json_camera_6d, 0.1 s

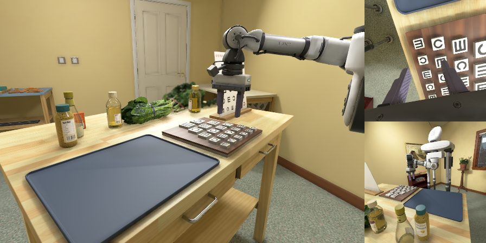R 153 -32 651, -2 96 29, -76 -20 62, 53. Base. Camera 288, 1 -96 -29
{"arm": {"position": [0.153, -0.032, 0.651], "rotation": [-0.655, 0.209, -0.726, -0.755, -0.202, 0.623], "gripper": 0.053}, "base": [0.000, 0.000, 0.000]}

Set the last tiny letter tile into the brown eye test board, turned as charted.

{"arm": {"position": [0.158, -0.069, 0.655], "rotation": [-0.655, 0.213, -0.725, -0.755, -0.195, 0.625], "gripper": 0.093}, "base": [0.000, 0.000, 0.000]}
